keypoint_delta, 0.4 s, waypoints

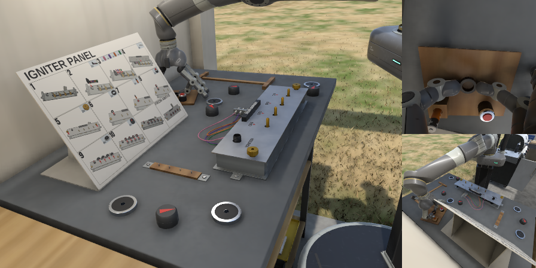R -125 417 1143, 3 100 -1, 99 -3 -11, 24, tips 0 -26 157, 30 111 167, 0 21 160, -30 114 166. Base. Camera 428, -3 46 89, 100 8 0

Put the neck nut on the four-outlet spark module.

R500496500504500500496500500t500501501i500500500m500498499r500496502 B500500500
